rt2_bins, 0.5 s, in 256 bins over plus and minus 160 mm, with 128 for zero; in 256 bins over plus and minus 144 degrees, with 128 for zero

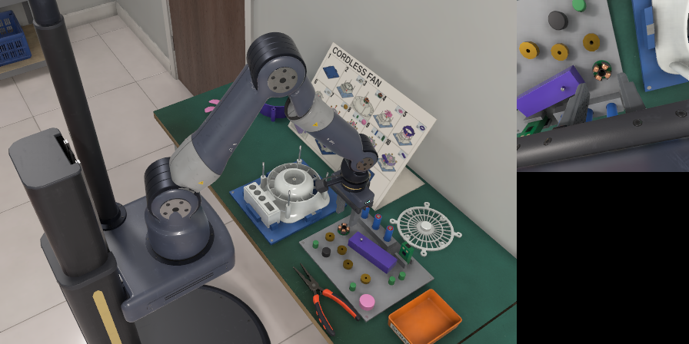R 463 -146 64, 0 1 -100, 0 100 1, 41. Base. Camera -215 -755 1128, 38 58 -72, 84 -55 1

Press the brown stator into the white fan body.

0 125 127 99 128 128 128 160 128 128 128
